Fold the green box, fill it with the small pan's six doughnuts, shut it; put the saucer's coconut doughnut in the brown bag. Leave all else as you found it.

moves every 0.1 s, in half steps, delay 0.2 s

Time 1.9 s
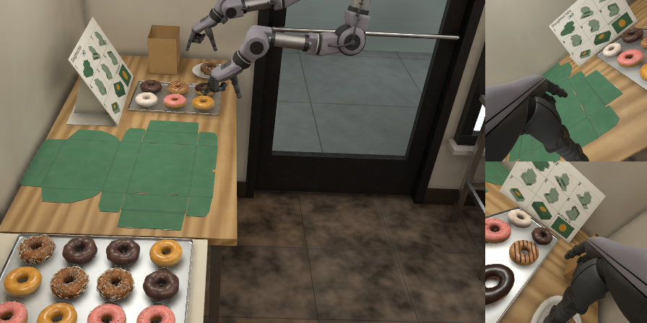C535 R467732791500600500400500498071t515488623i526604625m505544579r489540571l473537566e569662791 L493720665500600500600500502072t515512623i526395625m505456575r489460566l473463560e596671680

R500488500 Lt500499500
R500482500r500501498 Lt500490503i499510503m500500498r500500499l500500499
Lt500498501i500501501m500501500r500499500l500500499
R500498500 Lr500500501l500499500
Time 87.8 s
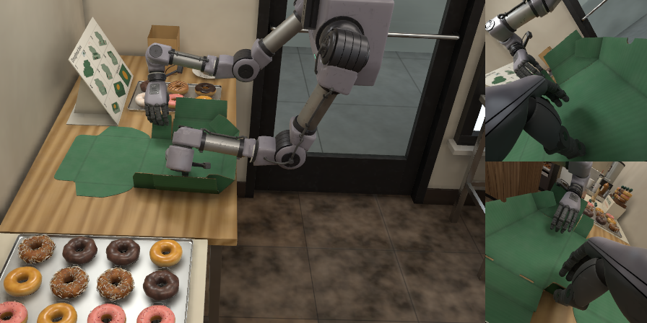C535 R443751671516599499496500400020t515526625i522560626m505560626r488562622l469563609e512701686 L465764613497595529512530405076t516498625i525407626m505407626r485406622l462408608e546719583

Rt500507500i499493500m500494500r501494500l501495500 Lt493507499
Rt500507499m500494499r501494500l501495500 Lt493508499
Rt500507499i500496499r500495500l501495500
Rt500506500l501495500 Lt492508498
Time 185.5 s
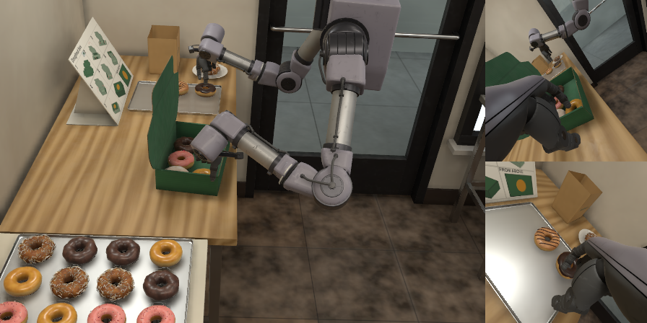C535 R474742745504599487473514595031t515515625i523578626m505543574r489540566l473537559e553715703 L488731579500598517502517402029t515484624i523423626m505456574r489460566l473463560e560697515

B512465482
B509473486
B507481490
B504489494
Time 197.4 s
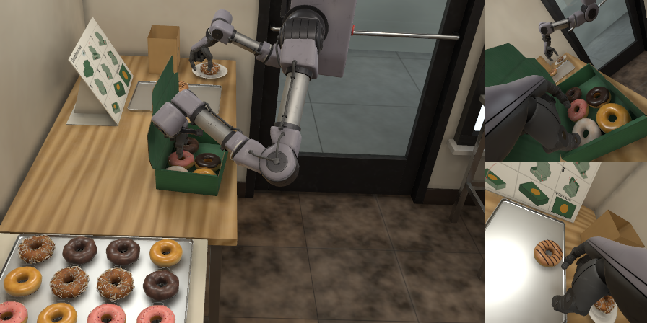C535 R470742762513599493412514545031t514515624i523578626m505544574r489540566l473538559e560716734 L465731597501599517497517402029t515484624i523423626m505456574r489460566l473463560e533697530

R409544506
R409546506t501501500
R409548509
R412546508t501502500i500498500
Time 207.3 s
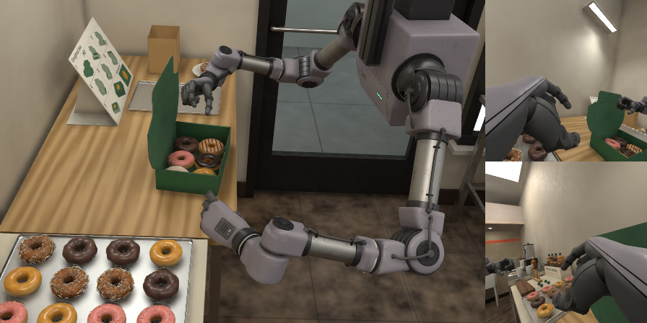C535 R477704618513542410425445464027t515517624i523575626m505543574r489540566l473537559e567701684 L493704503487542590582555486027t515483624i523425626m505456574r489460566l473463560e598701467

B519445452
B519443450
B518446452
B515454459
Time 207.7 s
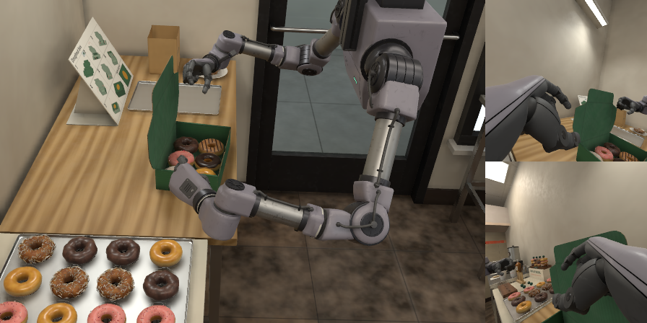C535 R473704659500543410421445474027t515517624i523575626m505543574r489540566l473537559e572701711 L473704543500542591579555474027t515483624i523425626m505456574r489460566l473463560e572702491

R503502492498500499500 B512463467
R502502494 B509474477
B505488489
hold
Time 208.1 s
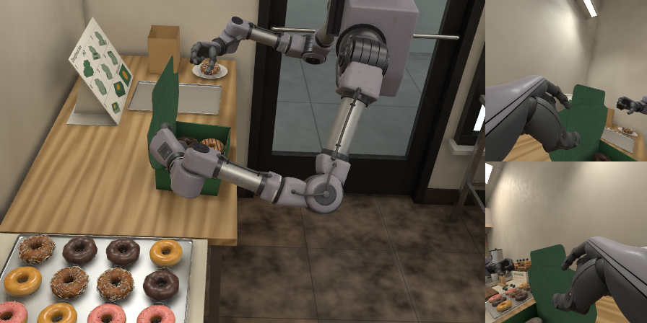C535 R474704690490542410418445483027t515517624i523575626m505543574r489540566l473537559e578701731 L462704574510542590576555466027t515483624i523425626m505456574r489460566l473463560e555702512

hold
hold
hold
hold
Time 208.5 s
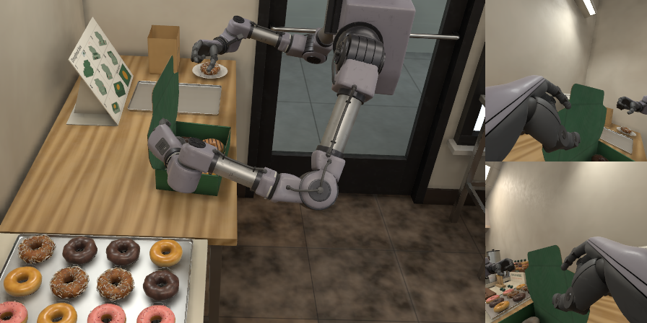C535 R474704690490542410418445483027t515517624i523575626m505543574r489540566l473537559e578701731 L462704574510542590576555466027t515483624i523425626m505456574r489460566l473463560e555701512

hold
hold
hold
R462486485 L468486517
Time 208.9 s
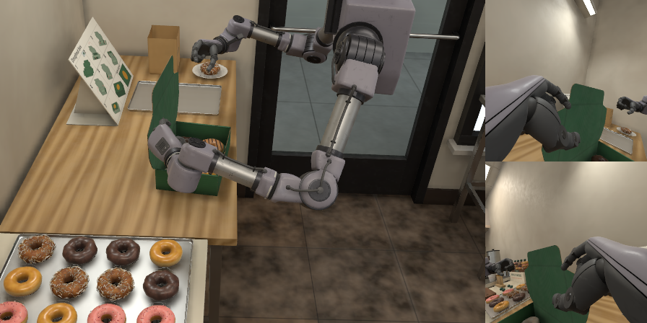C535 R474704690490542410418445483027t515517624i523575626m505543574r489540566l473537559e578701731 L462704574510542590576555466027t515483624i523425626m505456574r489460566l473463560e555701512

R427470470 L437470536500498500500
R405460463500498500500 L418460543
R414466464t500501500i500499500 L428464542
R437476458 L449476546t500499500
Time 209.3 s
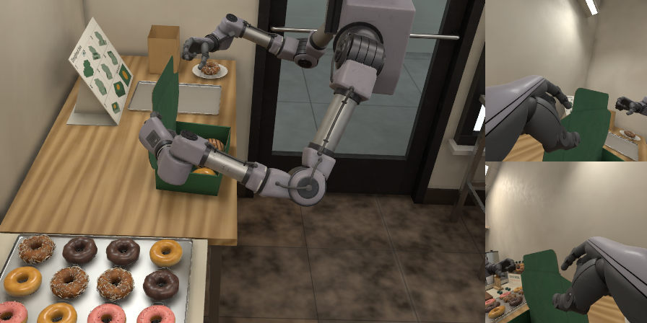C535 R461699685491542410418445483027t515517624i523575626m505543574r489540566l473537559e564704722 L451699581510542590576555466027t515483624i523425626m505456574r489460566l473463560e544704523

R457484449502500501500t500502500 L468484553t500498500i500502500
R475492442t500503500i500497500 L487492561500498500500t500497500
R488498440t501507499i500493499m500500498r500500498l500500499 L500496559t500493499i499507499m500500498r500500498l500500498
R497500456t500502500i500498500m500500501r500500501l500500501 L505500544t500498500i500502500m500501500r500501500l500500499
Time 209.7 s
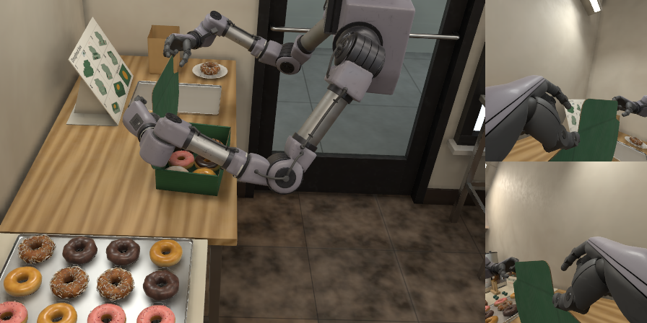C535 R451695674492542410418445482025t515519624i523574626m505543574r489540566l473537559e552706710 L443695592509542590577555467025t515481625i523426626m505456574r489460566l473463560e535706536

R498500473t500501500i500498500m500500501r500500501 L503500528t500499500i500501500m500500501r500500501
R497500482t500505499i500495499m500500499r500500499l500500499 L502500520t501495499i500505499m500500499r500500499
R499500483t500501500i500498500m500501500r500500501l500501500 L501500517t500498500i500502500m500499500r500499500l500500501
R503498488501498503500t500503500i500497500m500500501l500501500 L504500509500500504500t500496500i500503500
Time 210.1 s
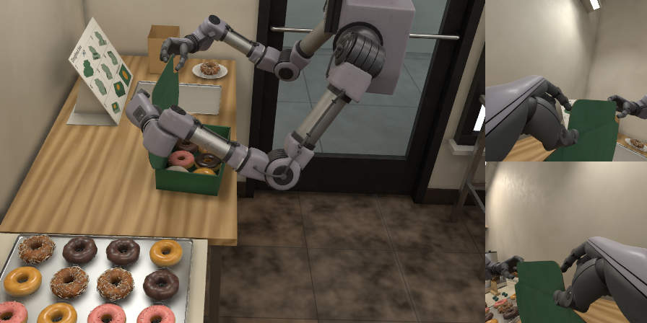C535 R450695667491542410418445482019t515523624i522569625m505543574r489540566l473537560e551708703 L444695600509542590577555467019t515478624i523430625m505456574r489460566l473463559e536708542

R505498496500496507500t500502501i500498501m500500501r500500501l500500501 L506498502500502507500t500498501i500502501m500500501r500500501
R504498500499496509500 L507498500500504507500t500497500
R504498500500496507500t500503500i500496500 L506500499500504507500t500496500i500504500
R504500500t500504500i500495500 L503500499t500495500i500505500
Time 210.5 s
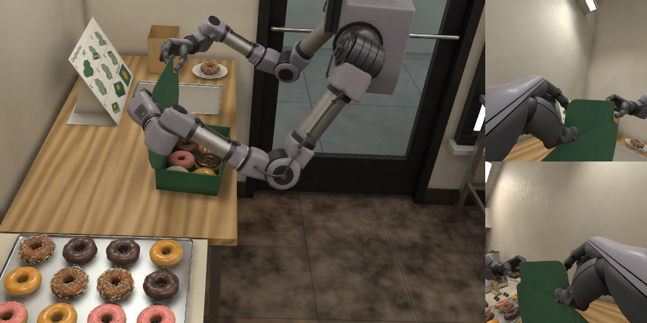C535 R451695665491542410421442480014t515526624i522566626m505544575r489540566l473538560e551708703 L445695601508542590574558466013t515474624i522434626m505456574r489460566l473463559e536709543

Rt500504500i500495500 Li500505500
Rt500504500i500495500 Lt500496500i500505500
Rt500504500i500495500 Lt500496500i500505500
Rt499500500i500495500 Lt500496500i500501500
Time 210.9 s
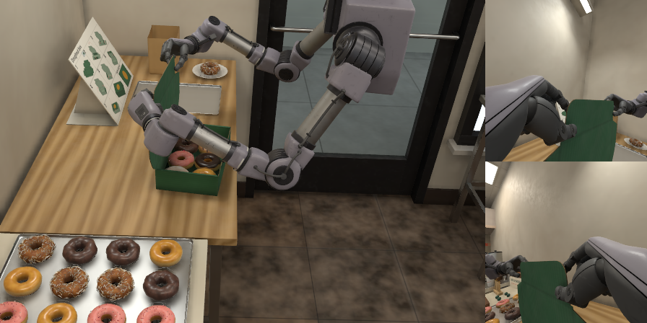C535 R451695665492542410422441479007t515530624i522560626m505544574r489540566l473538560e551708703 L445695601508542590572559465006t515469624i522439626m505456574r489460566l473463559e536708543

Ri500495500 Lt500496500
Ri500495500 Lt500496500
Rt500501500 Lt500495500
Rt501507498i500494497m500500499r500500499l500500499 Lt500497499i500505499
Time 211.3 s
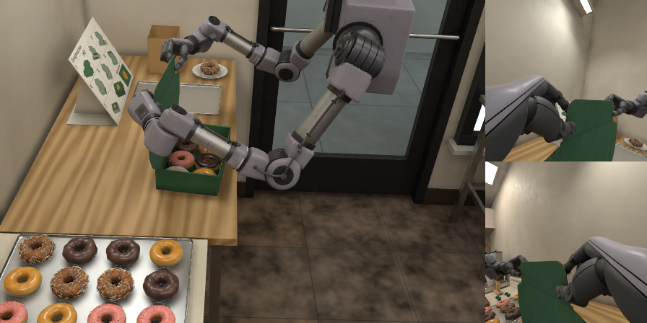C535 R451695665492542410422441479005t515530625i521555626m505544574r489540566l473538560e551708703 L445695601509542590573559465002t515465625i522439626m505456574r489460566l473463559e536708543

Rt501513496i499490495m500500497r500500497l500500497 Lt500493497i499511496m500500498r500500498l500500498
Rt501516495i499487493 Li499510497m500500497r500500497
R500500500501500503500i499488495m500500497r500500497 L502500501501502503500t500494498i499507498m500500497l500500497
R507500500502494515500m500500497r500500497l500500498 L508500498502508515500t500493498m500500497r500500497
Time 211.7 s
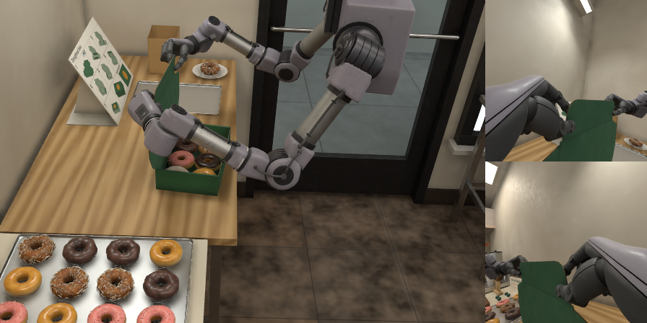C535 R451695665492542410422441479000t516533624i521552625m505544572r489540564l473538557e551708703 L445695601509542590573559465000t515463624i521443625m505456572r489460564l473463558e536709543

R517502499503488528500i499490496m500500497l500500498 L515504498502512527500t500491497i499508497m500500497r500500497l500500498
R520504498502484534500m500500497r500500497l500500498 L520506498503514533500t500493498i499507498m500500497l500500498
R520508498502482534500i499489495m500500497r500501497l500500498 L522508500503516533500t500492497i499508497m500500497r500500497l500500498
R523516498505484534500 L523516498503518533500t500491497i499510496m500500497l500500498
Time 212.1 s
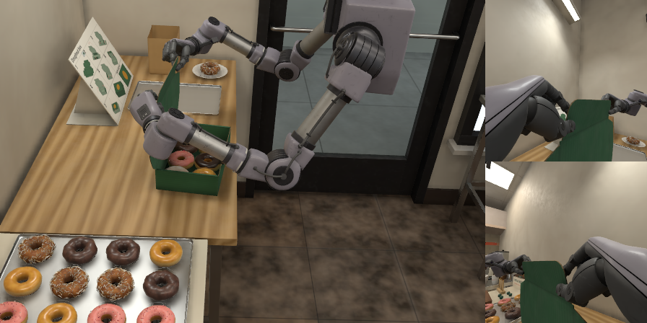C535 R454695665491542410435429473000t516534624i521553625m505544568r489540560l473538555e551707705 L448695601508542590559571461000t516462624i521442625m505456569r489460561l473463555e536708541

R524528496505484534500t499511497i499488495m500500497r500501497l500501498 L524526499504518535500t500490497i499512496m500500497r500499497l500499498
R521538497503482533500 L522536500504516535500t500490497i499513495m500500497l500499498
R515540498503482533500i499487494m500500497r500501498l500501498 L514540500503516533500t500490497m500500497r500499498l500499498
R508538498505484534500t500506498m500501498 L507536500502518534500t501490496i499511495m500499498r500499498
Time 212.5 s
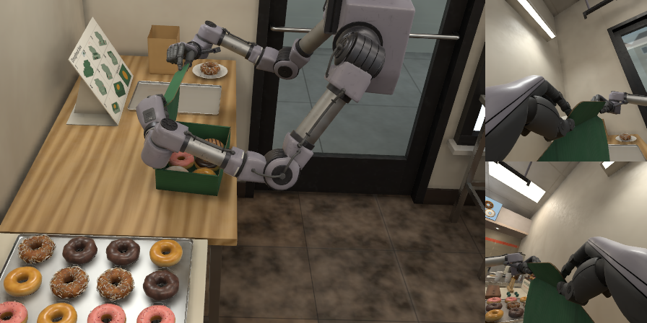C535 R459700664491542410459416465000t515538623i521553625m505544565r488541557l473538553e550706706 L453700600508542590534584458000t515460623i521445625m505456565r488459558l473462553e534707540

R501536498505484534500r500501499l500501499 L500532500502518534500r500499499l500499499
R496530500505482534500m500501499l500501499 L494526501503516533500r500499499
R493526500506484532500i499490496r500501500 L493520500502516530500t503492498i499508497l500499499
R499514502t502503499 L498508499t503496499i500504499l500499499
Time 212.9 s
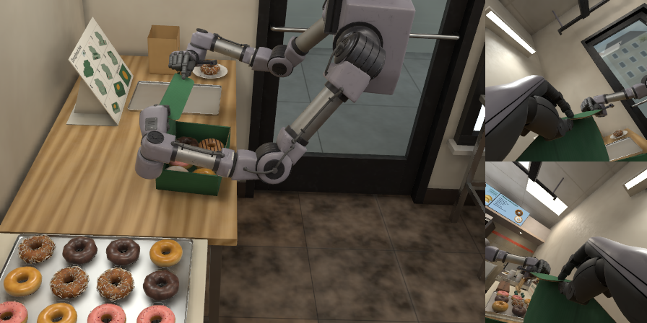C535 R459707664491541409486409460000t514539622i521552624m505545563r488543556l472539551e542702704 L453707601508542591506590458000t514459622i521447624m505455563r488458556l472461551e527703544

R508504503502500497500t501502499i499493497 L507498497498500499500t502499500i500501500l500499500
R513500501500502488500t501501500i500497499 L513494494498496492500t501499500i500500499l500500501
R513498506500504488500t499500500i500499500r500499500 L513492491499496490500t500498499i500501499
R512496519500506488500t500499500i500500499 L510490480498494489500t500498499i500501500l500501500
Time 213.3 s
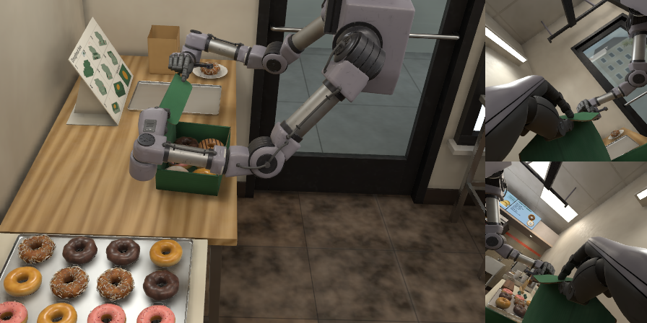C535 R460707664492542409491409459000t514539622i521553625m505545563r488543556l472540551e541701704 L454708600509542590501591458000t514460623i521446624m505455563r488457556l472460551e526702545

R516494531500506488500t499500500i500497499 L510492466498494489500t500498499
R520492546499506487500t500499500i500497498 L509492452499494487500t500499500i500500499
R520492558500506486500t500498500i500498499 L509492442500494486500t500501500i500500499
R516496579499508483500t500495500i500503499 L502494423499492483500t500507501i500493501m500501504r500501504l500501503
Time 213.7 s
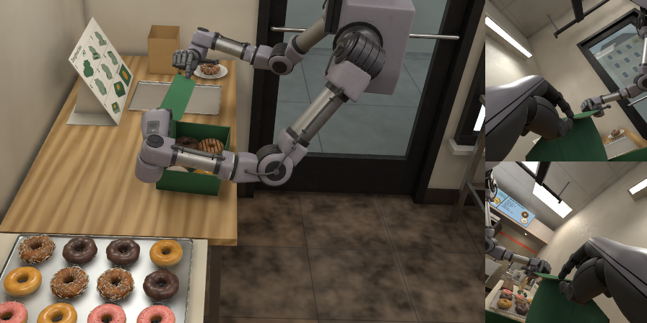C535 R464706671491542410482410460000t513539622i521555625m505545563r488542556l472540551e547703709 L456706593509543590511589457000t514459623i521446624m505455563r488457556l472461551e531704538

R512500589498508485500t501496501m500499505r500499504l500499504 L495500411498492485500t501506501i500495502m500502507r500502506l500501504
R505504570506506506500t501492502i501509501m500498507r500498506l501498505 L491504428495494508500t501509501i501492501m500502508r500502508l500501506
R499508542516502531500i500506501m500499508r500498507l501498506 L492508460492498535500t501504501i500497501m500500506l500501505
R496512521522500547500t501492501i501508501m500500506r500499506l500499505 L493512481489500550500t501506500i501494500m500499504r500500504l500501504
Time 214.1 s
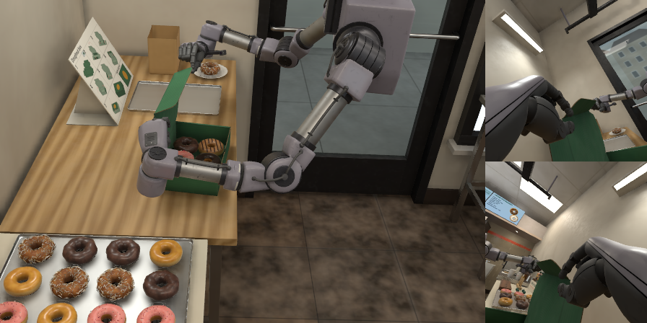C535 R466706687489544411475412460003t514533623i521558624m505544567r488541559l473539554e551699719 L456706577506544589517588455001t514465624i522440625m505457569r489459561l473462555e533700527

R498514515523498553500t500496500i500503500m500500505r500500504 L494514487485502557500t500503500i500498500m500499503r500500502
R497516512524498556500t500494500i500505500 L496516488486502560500t500506500i500495500l500500501
R495516511526498557500t500498500i500502500r500500501l500500501 L493516488486502560500t500502500i500498500r500500501
R497516512527498555500t500495500i500505500r500500501 L495516490487502558500t500505500i500495500
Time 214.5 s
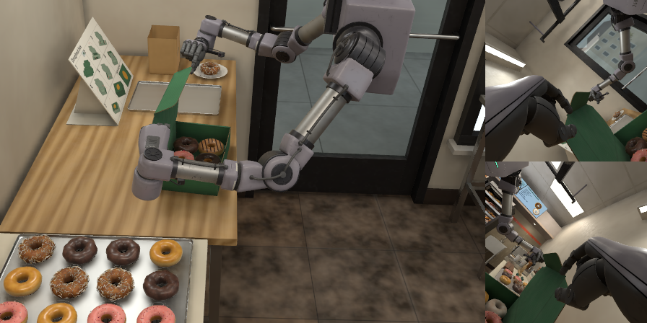C535 R465709691470550419509417445013t515526624i522565625m505543574r489540565l473538559e549697721 L453709573486551585481583447010t515471624i522435625m505456574r489460565l473463559e531698526

R497514512523498553500i500504500 L495514490486502555500t500505500i500495500
R498508506513498532500 L497510493491502532500
Rt501500500 L499504497498500511500i500498500
hold
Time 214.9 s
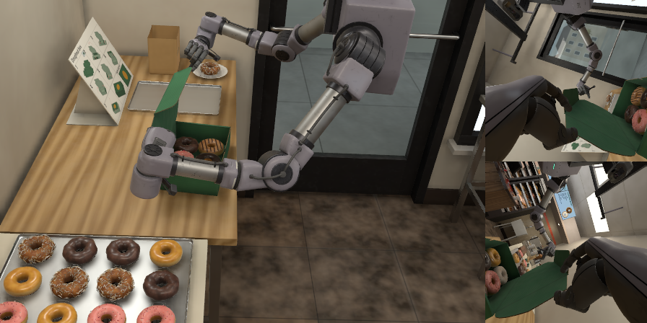C535 R464712694454549426536434434020t515522624i523570625m505543574r489540566l473538559e550697722 L452712570468550581453566441018t515476624i523430625m505456574r489460566l473463559e531697525

R500500500t500501500 L500500500500500500500
R500502500502500504500t500499500i500501500 L499500502498500503500t500501500
R493508503510500521500 L493506500495502523500
R488514507519500541500 L487514499491502544500t500502500i500499500
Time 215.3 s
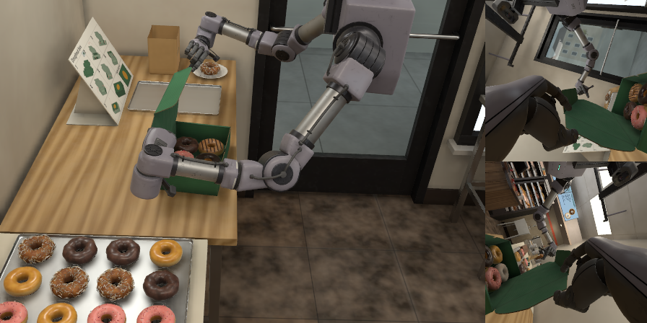C535 R463712694453549427537436433020t515522624i523571625m505543574r489540566l473538559e550697722 L451712571467549581451564441019t515477624i523429625m505456574r489460566l473463559e532697525

R487514509523500550500 L484514499487502554500
R487516509523500553500t500499500i500501500 L484516499486502555500i500498500
R485518509523498553500 L483518496488502556500
R486516508523498550500i500501500 L482516498487500554500
